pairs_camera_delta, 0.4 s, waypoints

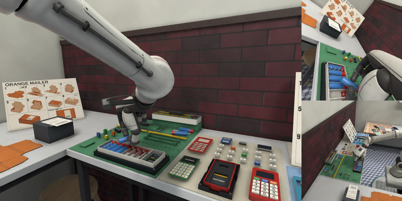R -75 134 644, -2 91 40, -44 -37 82, 3, tips 24 49 155, 26 83 156, 10 64 89, -15 60 80, -31 59 72. Base. Camera 309, -3 -98 -20

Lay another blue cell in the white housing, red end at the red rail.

position x=-3 y=+8 z=-15 rotation rx=+1.0 ry=-29.4 rz=-4.0 grip=-3 thumb thumb_x=+1 thumb_y=+8 thumb_z=-3 index index_x=+1 index_y=-7 index_z=-3 middle middle_x=+0 middle_y=+0 middle_z=+0 ring ring_x=+1 ring_y=-1 ring_z=+1 little little_x=+1 little_y=+0 little_z=+0 | base forward=+0 left=+0 turn_left=+0.0
